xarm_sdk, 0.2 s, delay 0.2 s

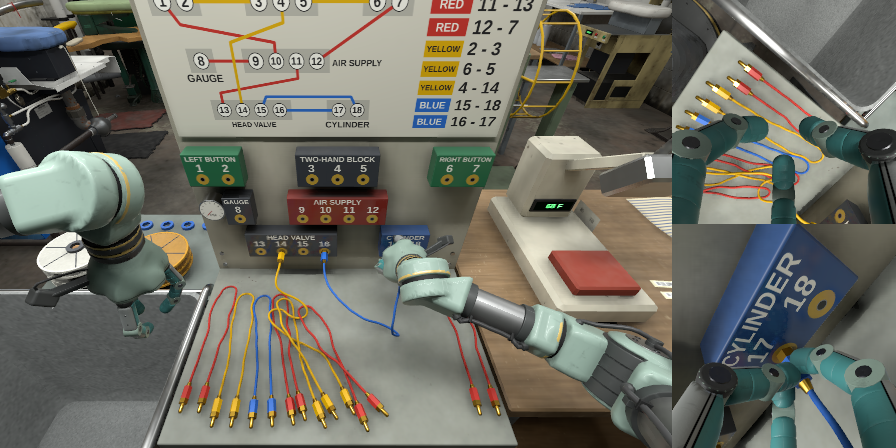R 635 -132 994, 83 3 -56, -56 -4 -83, 5, tips 0 5 138, 10 8 145, -12 7 145. L 402 288 1100, 5 13 -99, 34 93 14, 27, tips 0 21 147, 19 -11 147, -19 -11 146. Base. Head 0 40. Camera 106 1 1531, 76 0 -65, 0 -100 0
right.set_servo_cartesian([635.1, -131.9, 994.4, -124.2, -1.0, -87.4])
right.set_gripper_position(30)
right.move_thumb(0.0, 4.5, 137.6)
right.move_index(10.2, 8.0, 145.4)
right.move_middle(-12.3, 6.7, 145.2)
left.set_servo_cartesian([402.4, 288.2, 1100.0, 172.1, -0.1, 160.0])
left.set_gripper_position(163)
left.move_thumb(0.0, 21.4, 146.8)
left.move_index(18.8, -11.0, 146.6)
left.move_middle(-18.6, -11.1, 146.5)
base.move(0.0, 0.0, 0.0)
head.move(0.1, 40.3)

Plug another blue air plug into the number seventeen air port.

right.set_servo_cartesian([632.1, -131.3, 993.8, -123.0, -1.2, -87.8])
right.set_gripper_position(14)
right.move_thumb(0.0, -15.6, 145.7)
right.move_index(12.2, 7.0, 144.4)
right.move_middle(-12.3, 6.7, 144.2)
left.set_servo_cartesian([398.1, 266.2, 1099.1, 173.8, -3.1, 179.1])
left.set_gripper_position(165)
left.move_thumb(0.0, 22.2, 146.5)
left.move_index(19.0, -11.5, 147.0)
left.move_middle(-18.4, -11.1, 146.5)
